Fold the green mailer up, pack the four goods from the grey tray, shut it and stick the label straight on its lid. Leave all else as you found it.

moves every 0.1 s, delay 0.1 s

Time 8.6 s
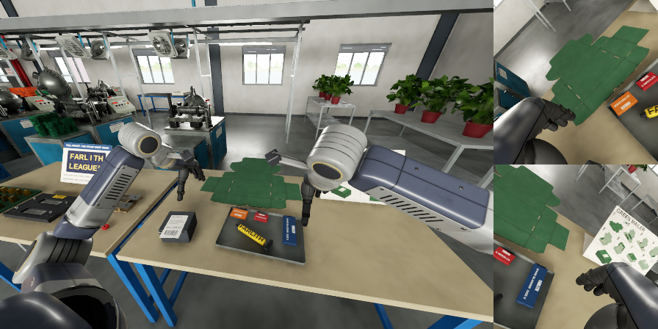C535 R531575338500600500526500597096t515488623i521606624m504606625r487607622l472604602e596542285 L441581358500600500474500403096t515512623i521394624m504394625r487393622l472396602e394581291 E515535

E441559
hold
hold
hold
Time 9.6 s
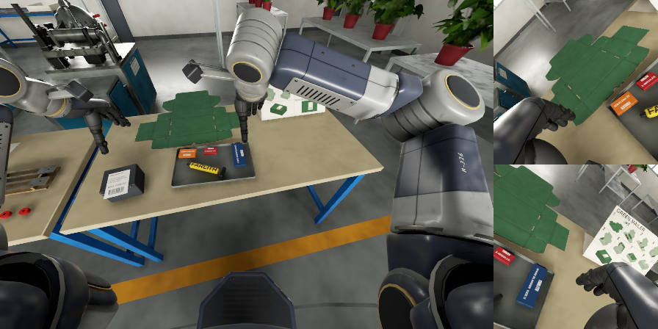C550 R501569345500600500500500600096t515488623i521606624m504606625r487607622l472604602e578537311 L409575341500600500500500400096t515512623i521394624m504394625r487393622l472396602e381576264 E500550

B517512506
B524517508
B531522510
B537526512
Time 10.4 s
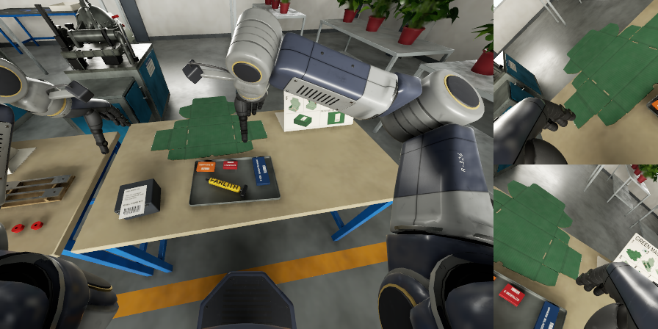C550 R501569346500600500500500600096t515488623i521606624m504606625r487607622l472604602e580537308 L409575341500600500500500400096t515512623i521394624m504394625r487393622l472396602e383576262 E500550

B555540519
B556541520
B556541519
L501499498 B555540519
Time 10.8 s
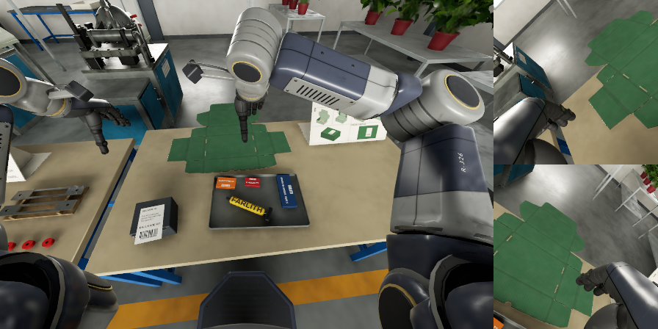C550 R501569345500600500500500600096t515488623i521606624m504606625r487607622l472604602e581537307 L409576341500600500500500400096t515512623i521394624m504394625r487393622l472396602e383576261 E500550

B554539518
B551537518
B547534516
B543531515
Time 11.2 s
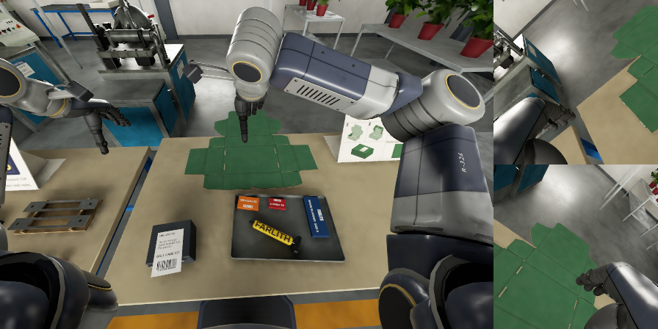C550 R502569345500600500500500600096t515488623i521606624m504606625r487607622l472604602e581536307 L409576341500600500500500400096t515512623i521394624m504394625r487393622l472396602e383576261 E500550

B538527513
B532523511
B526518509
B519514506
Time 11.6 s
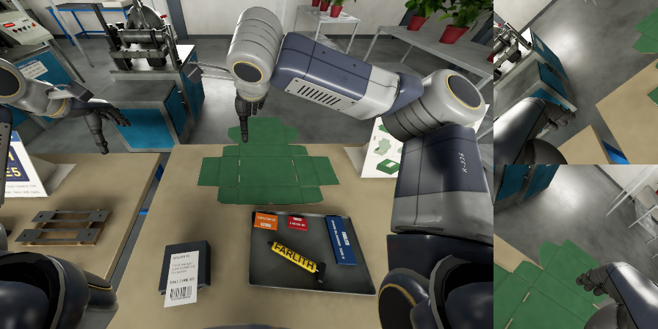C550 R502569345500600500500500600096t515488623i521606624m504606625r487607622l472604602e580536308 L409576340500600500500500400096t515512623i521394624m504394625r487393622l472396602e383576262 E500550

B512509504
hold
hold
hold
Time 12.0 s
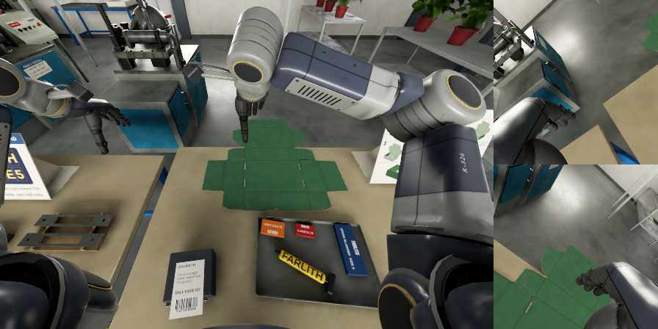C550 R502569345500600500500500600096t515488623i521606624m504606625r487607622l472604602e579536310 L409576340500600500500500400096t515512623i521394624m504394625r487393622l472396602e382576263 E500550

hold
hold
hold
hold
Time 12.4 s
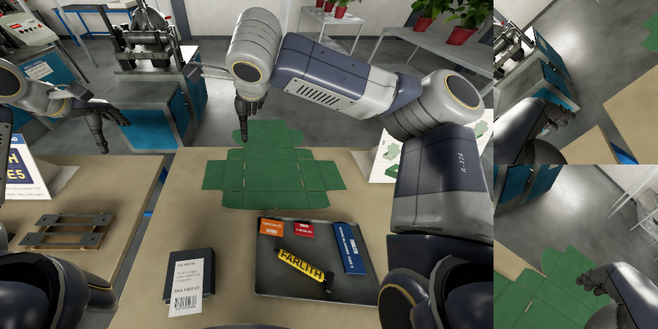C550 R501569345500600500500500600096t515488623i521606624m504606625r487607622l472604602e578537310 L409576341500600500500500400096t515512623i521394624m504394625r487393622l472396602e381576263 E500550

hold
hold
L501499499m500501500
Li498500500m500515500r500508501l500501501
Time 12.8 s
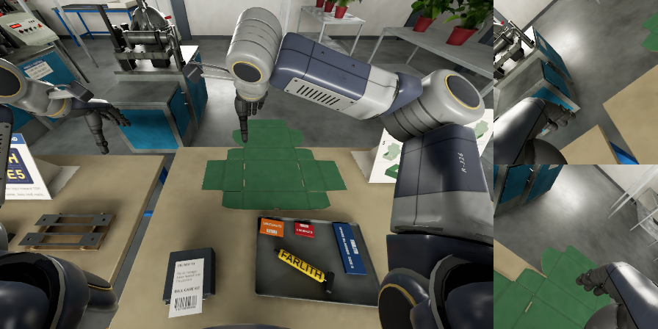C550 R501569345500600500500500600096t515488623i521606624m504606625r487607622l472604602e578537311 L409576341500600500500500400096t515512623i521394624m504394625r487393622l472396602e381576264 E500550

Li496500500m500547485r500538496l502520507
Li495500500m501555465r502563471l505552498
Lm502541453r502553450l507562471
Li498500500m502517465r502526452l505541452
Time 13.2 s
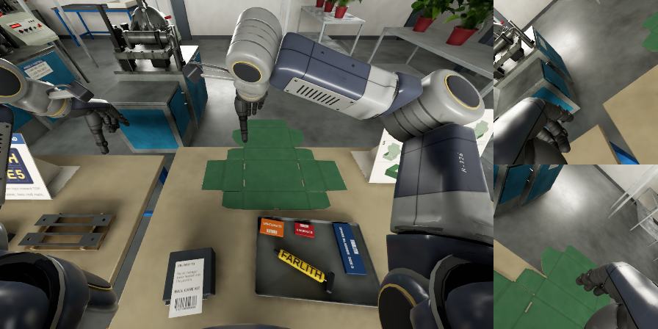C550 R501569345500600500500500600096t515488623i521606624m504606625r487607622l472604602e578537310 L409576341500600500500500400076t515512623i517395624m505447601r488448606l475435607e381576264 E500550

Lr501504473
Lm501501495l500500483
hold
Rm500499500 Lm500500499r500500499l501500498
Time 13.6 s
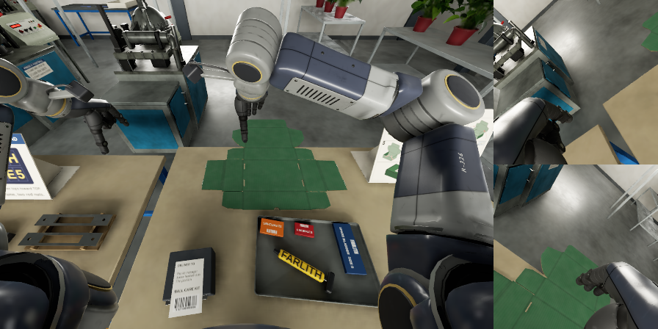C550 R501569345500600500500500600096t515488623i521606624m504606625r487607622l472604602e578536310 L409576341500600500500500400072t515512623i515394624m507456575r490460567l478462561e381576264 E500550

Ri498500500m500485500r500492501l500499501
Ri496500500m500453485r500462496l502480507 Ll500499499
Ri495500500m501445465r502437471l505448498
Rm502459453r502447450l507438471
Ri498500500m502483465r502474452l505459452
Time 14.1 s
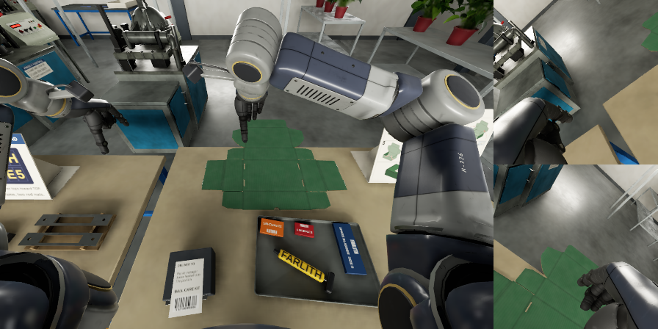C550 R501569345500600500500500600076t515488623i517605624m505553601r488552606l475565607e578537310 L409576341500600500500500400072t515512623i515394624m506456574r490460566l478461560e381576264 E500550

Rm501495483r501496473l502487464
Rl500500483
hold
R505510502499494501500t500508501i500492501m500500499r500500499l501501497 L512506497500501500500t500492502i500508502
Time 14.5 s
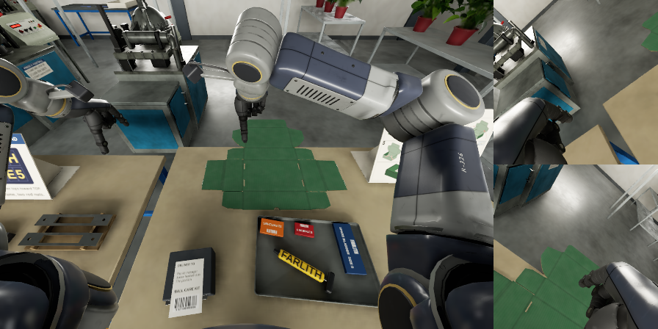C550 R501569345500600500500500600072t515488623i515605624m506544575r490540567l478538563e578536310 L409576341500600500500500400072t515512623i515394624m506456574r490460566l478461560e381576264 E500550

R512527508498484502500t500512501i500489501 L530518493501502500500t500488501i500511501
R518539513497476503500t500513501i500487501 L543526490502503500500t500489501i500512501
R520543514496474504500t500511497i500487491l500500499e536543489 L548528489502504500500t500490499i500512494e508522501
R518543514496474504500t500511491i500486486e530542487 L547528489502504500500t500491493i500513487e509520503
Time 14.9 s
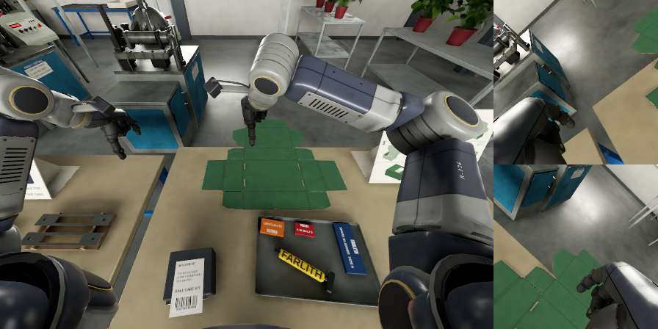C550 R506579349499600496479503598055t515499624i516594625m506544574r490540566l479539560e587547309 L420583339500600501498501400055t515501625i515406625m506456574r490460566l478461560e383582264 E500550

R517542513497474504500t501513483i501489484e523542487 L545528489502503500500t500488486i501512483e510520505
R517542513497474504500i500497492e517541487 L545529489502503499500t501489484i500503493e512519507
R517543514497473504500t500504492i500498496e508538490 L546529490502504499500t500496491i500503495
R518543514497473503500t499501500i500499500 L546529490502504500500t499499497i499500499
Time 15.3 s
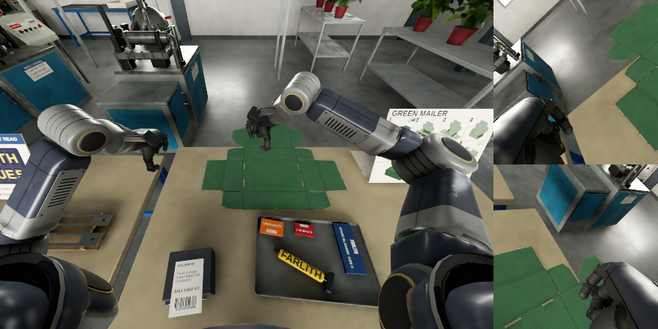C550 R512598355496599489443507582031t517515610i516578609m506544574r490540566l479539559e598565304 L439595335501600504492504400033t516487612i516421610m506456574r490460566l478461560e387590266 E500550

R518542514497474503500t500504500i501494498m500500498r500500498l500500498 L545528490502504500500t499497500i500504498m500500499r500500499l501500499
R517542514496474503500t500502499i500499500m500500499r500500499l501500500 L545529489502504499500t500498498i500501499m500501500r500500499l501500500
R516543513497473503500t500506497i500496498m500500498r500500498l500500499 L545529489502503499500t500496499i500503499m500500499l500500499e518516513
R516542513497474503500t500499499i500503500m500500501r500500501l500500501 L544528489502503500500t501493498i501506498m500500497r500500497l500500497e519513515
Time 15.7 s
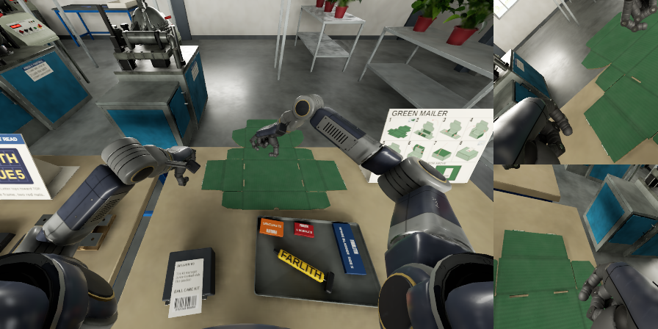C550 R520617361497598481416507553026t516518608i516575608m506544573r490540565l479539558e595578302 L459608331501600507487507401029t515484609i516423609m506456574r490460566l479461559e394599270 E500550

R516540513497475503500i500502500 L542527490502503500500t501500499i500499499m500500501r500500501l500500501e521513514
R513532510498479503500 L542527490501504500500m500500501r500500501l500500501e522514513
R506517504m500500501 L543528490501504500500m500500502e524514514
R502504501500497500500 L544528489502503499500e527515513
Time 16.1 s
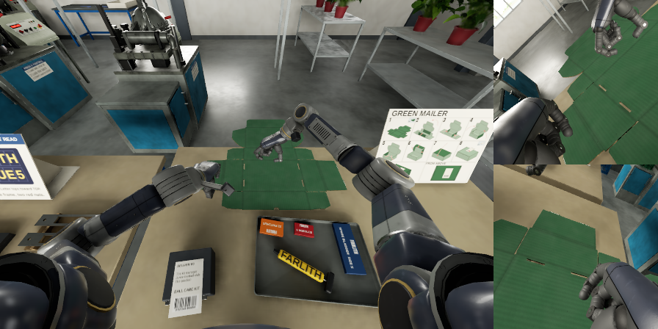C550 R526634366499597475402504519028t516517607i516577608m506544574r490540566l478539559e584583307 L478621327502600509482509402026t516482607i516424607m506457574r490460566l479461559e403605276 E500550

L545528488503503499500e528515512
L545529489502504500500e530513511
L545529490502504500500e532512510
L538524491502503499500e527510507
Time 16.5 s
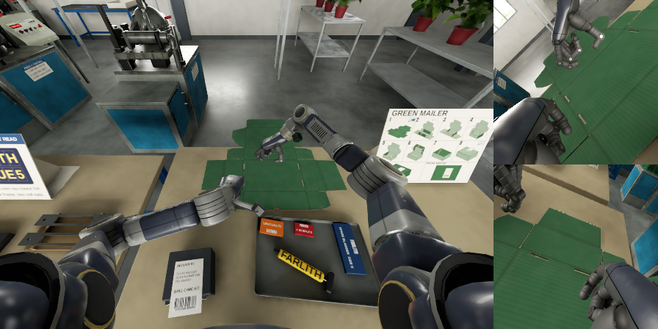C550 R527635367500597475401504517028t516517607i516577608m506544574r490540566l478539559e582583308 L497633323502599512477512404028t516483607i516423607m506456574r490460566l478461559e415611282 E500550

L520513494
hold
hold
hold
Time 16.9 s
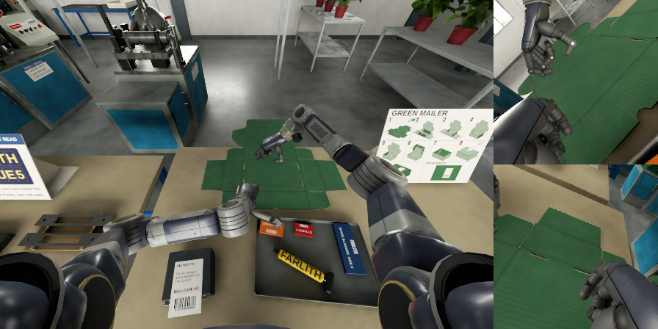C550 R527635367500597475402504517028t516517607i516577608m506544574r490540566l478539559e582583307 L507640320503599513474514404029t516483607i516423607m506456574r490460566l478461559e422614284 E500550

hold
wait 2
R500499498
R499498497
L500499499
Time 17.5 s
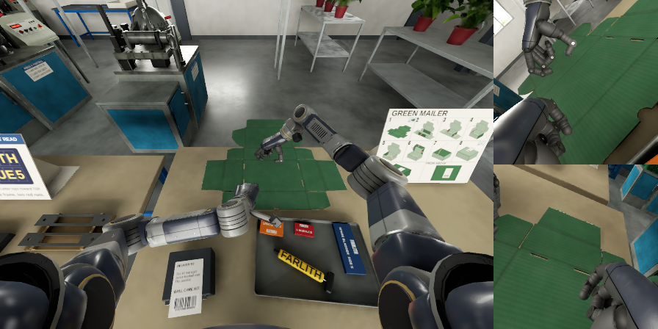C550 R527635367500597475402504517028t516517607i516577608m506544574r490540566l478539559e582583307 L507640320504599513474514404029t516483607i516423607m506456574r490460566l478461559e422614284 E500550

hold
hold
R500511499 L499503499
R500523499 L499507500
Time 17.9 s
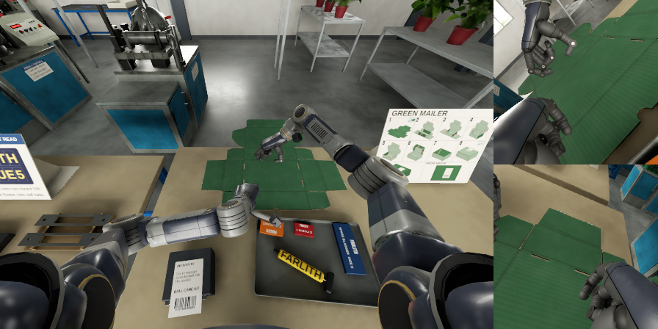C550 R526635366500597475402504517028t516517607i516577608m506544574r490540566l478539559e583583307 L507640320504599513474514404029t516483607i516423607m506456574r490460566l478461559e422614284 E500550

R500526498 L500509500
R500522499 L500508500
R500516499 L500505500
R500511499
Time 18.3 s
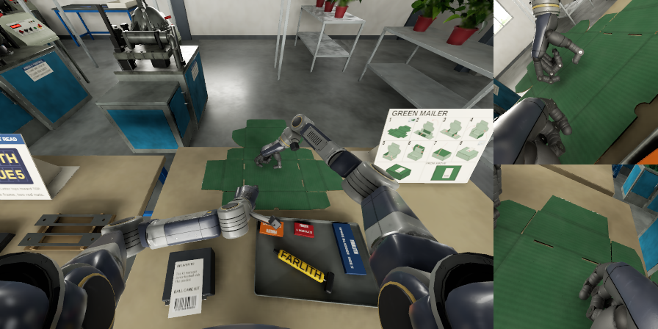C550 R527647366500597475402504517028t516517607i516577608m506544574r490540566l478539559e579588306 L507644321504599513474514404029t516483607i516423607m506456574r490460566l478461559e422614282 E500550

R500509499
R500508499
Rt499500500
Ri499502501
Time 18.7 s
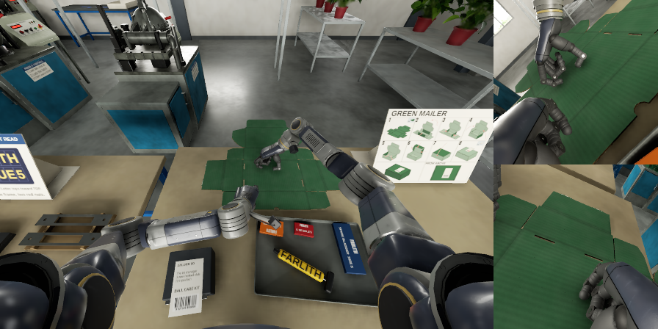C550 R526648367499597476401504517028t516517607i517576607m506544574r490540566l478539559e578588307 L507644321504599514474514404029t516483607i516423607m506456574r490460566l478461559e422615283 E500550

hold
Rt499499500i499502502
R500507498 L500501500499500500500
R500510499 L499506501496500501500
R500513499 L498512503494500502500
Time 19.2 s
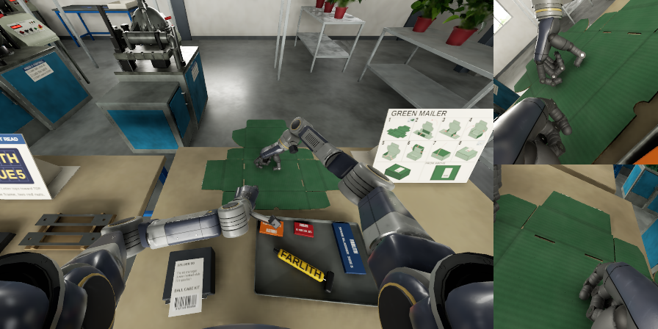C550 R526648367500597476401504517028t516517607i517576606m506544574r490540566l478539559e578588307 L507644321503599512474513404029t516483607i516423607m506456574r490460566l478461559e422615283 E500550

R500513499i498503503 L499511504495500501500
Ri498504503 L500508504
R500514499 L500504505
Ri498505503 L499502505
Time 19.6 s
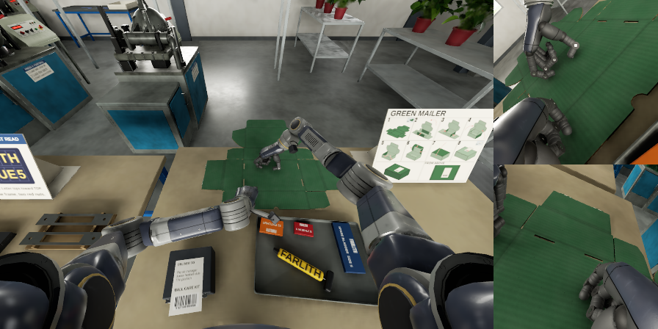C550 R526648368500597476401504516028t517516607i517576606m506544574r490540566l478539559e577588308 L507648323502600507474507404029t516483607i516423607m506456574r490460566l478461559e422615283 E500550

Rt498500500 L499501506
L499501506
Ri498506504 L500501505t499500500
L500501504501500500500t499500500
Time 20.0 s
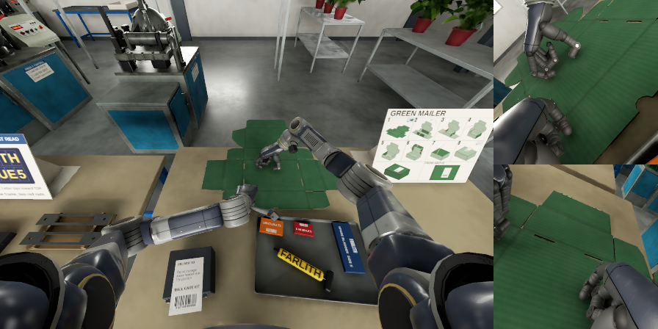C550 R526648368500597476401504516028t517516607i516576606m506544574r490540566l478539559e577588309 L507648325502600506474507404029t516484607i516423607m506456574r490460566l478461559e422614284 E500550

Ri497507504 L499501504503500500500
Rt497500500 L499500503506500499500
L499500503507500498500e494500497
Ri497508504 L499499502507500498500
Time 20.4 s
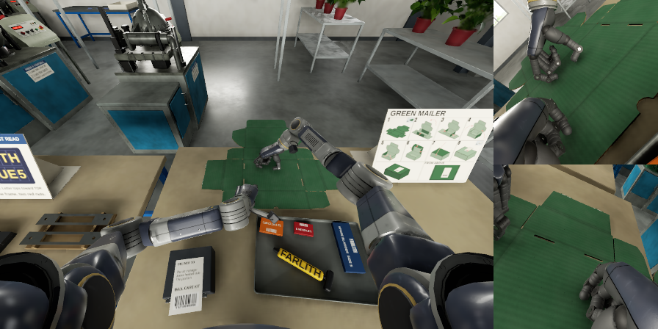C550 R526648368499597476401503517028t517516607i516576607m506544574r490540566l478539559e577588309 L507648325504599513474513404030t516485607i516423607m506456574r490460566l478461559e421615283 E500550

L499498503505500499500t499498499
Ri497509504 L499497503504500499500
L499495502504500499500
Rt497500500 L499493502505499499500
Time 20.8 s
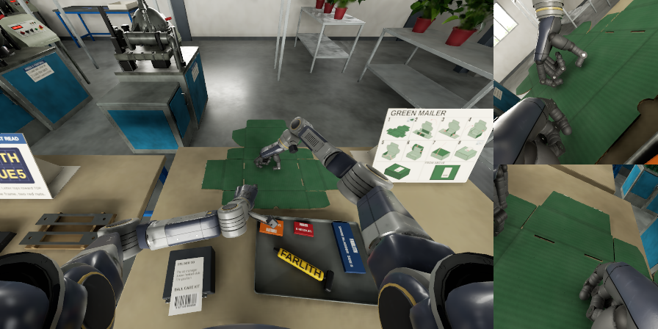C550 R526648368499597476401503517028t516516607i516576607m506544574r490540566l478539559e577588309 L507647325505598518474519405030t516485607i516423607m506456574r490460566l478461559e420614282 E500550

L499492503506499498500t499497498
Ri497510505 L499492503506500498500
L500490503507500498500
Ri497510505 L500490501509500497500t500501500
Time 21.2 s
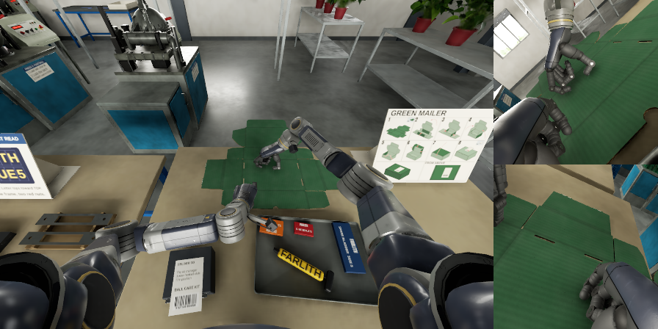C550 R526648368499597476402503517028t516517607i516576607m506544574r490540566l478539559e577588308 L507643326507596527475528407027t515482606i516423607m506456574r490460566l478461559e419615281 E500550

L500489501510500497500
L499488502511500497500
Ri497511505 L499488503512500497500
Rt497499501 L499488504512500497500
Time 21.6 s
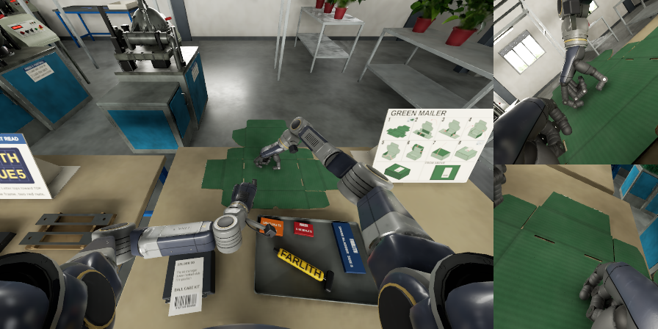C550 R526648368499597476402503517028t516517607i516576607m506544574r490540566l478539559e577588308 L507638327511590542476543413028t515483606i516423607m506456574r490460566l478461559e417615279 E500550

L500488505512500497500
L500488505511500497500
Rt496499500 L499489507510500497500
Ri497512505 L499490509509500497500
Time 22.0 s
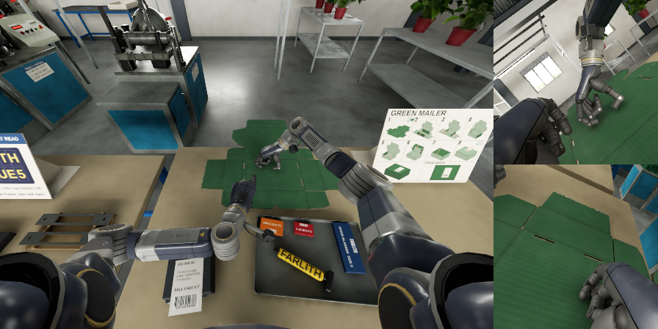C550 R526648368499597476402503517028t516517607i516576607m506544574r490540566l478539559e577588308 L507632329515581557479559422028t516483606i516423607m506456574r490460566l478461559e415614279 E500550

L499491511508500497500
L499492511507500498500e497494505
L500496508505500499500e498495504
Ri496513505 L500499503e499498501
